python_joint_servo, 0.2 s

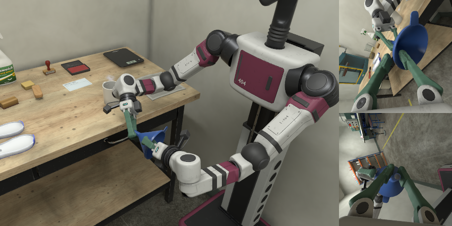R joints 21 35 78 -92 75 -135, 503 -195 102, 36 77 -52, -56 -27 -78, 8. L joints 45 -2 48 -104 82 -128, 503 -94 135, -8 -95 -30, -74 26 -62, 20. Torso joints 818. Camera 970 494 792, -56 -60 -57, -77 64 7
right.servo_j([0.362, 0.618, 1.358, -1.599, 1.315, -2.360])
right.gripper.move(0.008)
left.servo_j([0.782, -0.027, 0.845, -1.814, 1.437, -2.227])
left.gripper.move(0.020)
torso.move(0.818)

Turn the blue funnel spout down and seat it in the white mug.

right.servo_j([0.362, 0.619, 1.358, -1.598, 1.316, -2.360])
right.gripper.move(0.000)
left.servo_j([0.785, -0.040, 0.836, -1.823, 1.425, -2.231])
